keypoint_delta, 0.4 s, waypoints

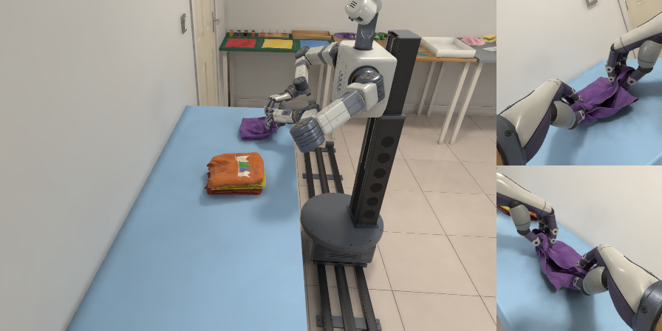R 120 764 1609, -36 86 -35, -82 -48 -33, 5, tips 16 39 123, 21 59 124, 4 60 125, -13 55 121, -27 57 110. L 117 760 1491, -41 86 32, 84 49 -24, 2, tips 16 -43 122, 21 -59 125, 4 -60 125, -12 -56 122, -28 -57 109. Base. Camera 816, 0 55 84, 100 -1 0

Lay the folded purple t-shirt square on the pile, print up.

R500495500496497498505502502t500504499i500498499m500499500r500500500l500500500 L500494500496498501504503499t501489495i500509497m500505498r500501500l500500500 B500500500
